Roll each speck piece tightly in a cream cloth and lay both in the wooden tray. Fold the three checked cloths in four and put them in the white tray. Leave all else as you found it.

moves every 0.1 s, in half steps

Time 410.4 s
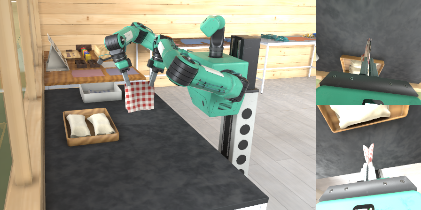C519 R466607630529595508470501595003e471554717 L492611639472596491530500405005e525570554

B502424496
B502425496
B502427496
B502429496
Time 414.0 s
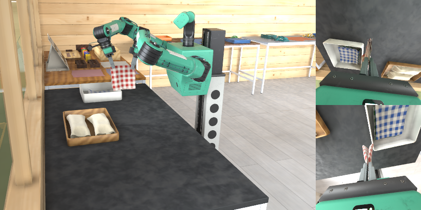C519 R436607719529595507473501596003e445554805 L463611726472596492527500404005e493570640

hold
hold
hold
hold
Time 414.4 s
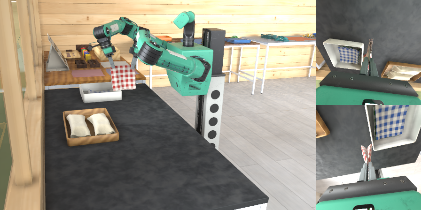C519 R436607719529595507473501596003e445554805 L463611726472596492527500404005e493570640

hold
hold
hold
hold
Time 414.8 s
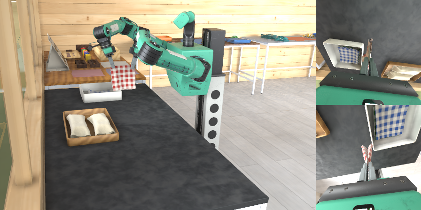C519 R436607719529595507473501596003e445554805 L463611726472596492527500404005e493570640

hold
hold
hold
hold
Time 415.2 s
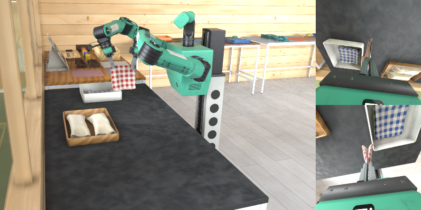C519 R436607719529595507473501596003e445554805 L463611726472596492527500404005e493570640

hold
hold
hold
hold
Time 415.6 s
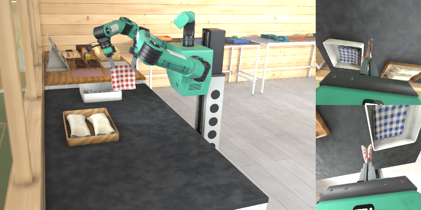C519 R436607719529595507473501596003e445554805 L463611726472596492527500404005e493570640

hold
hold
hold
R492498502498498499500 L491498504498498499500
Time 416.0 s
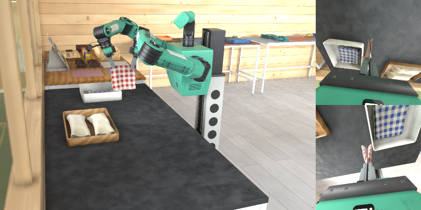C519 R436607719529595507473501596003e445554805 L462611726472596492527500404005e493570640

R479498504497498498500 L478498506497498498500
R458500506494496499500 L456500510492496498500
R439502507489494499500 L438502513490494497500
R428504510488494498500 L427504516488494498500e476474546
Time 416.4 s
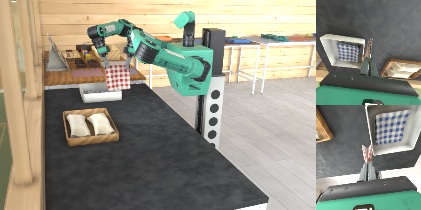C519 R426607720531595503470507595003e443557805 L452611728475596486530494405005e489569645

R422508514486496497500 L421506518488496498500e480466553
R420510517486498497500 L419508519486498497500e472478558
R421516518488498498500 L421514518486498497500
R431524517488500498500 L431522517488500498500
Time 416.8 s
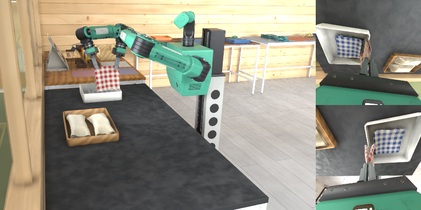C519 R409610723533594495468516593003e439565806 L435614731478595477532484407005e483565657

R448530515488500498500 L447530516488500498500
R466538516489500499500 L466538516489500499500
R481544514492500498500 L480544516491500500500
R491544516492500498500 L489546515492502498500
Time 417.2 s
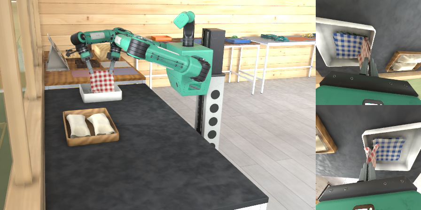C519 R402619726535593488469523592003e436572809 L428623735479593470531477408005e478568665

R495540518492500498500 L494540519492500498500
R494532527492500498500 L493534526492500498500
R493530533494500499500 L493530533494500499500
R490526538494500499500 L490526538494500499500
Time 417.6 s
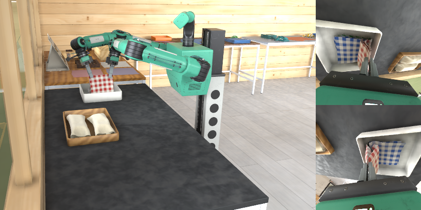C519 R400626732536592484469528591003e434576816 L426630740481592466531473409005e474572673

R489526540495500497500 L489526540e482510549
R489528540 L489528537497500498500
R490530538497500498500 L489530535497500498500
R490530534e497516526 L490532534497500498500
